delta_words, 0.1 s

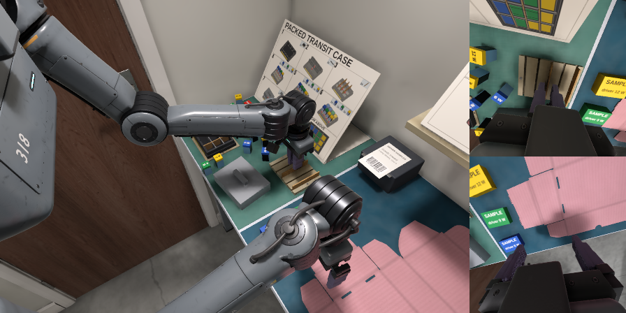R 94 605 235, 0 100 0, 37 0 -93, 94. L 90 688 557, -1 100 0, 47 0 -88, 14. Base. Camera 739, -10 75 65, 99 13 0

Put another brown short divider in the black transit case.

L down 7 B500500500
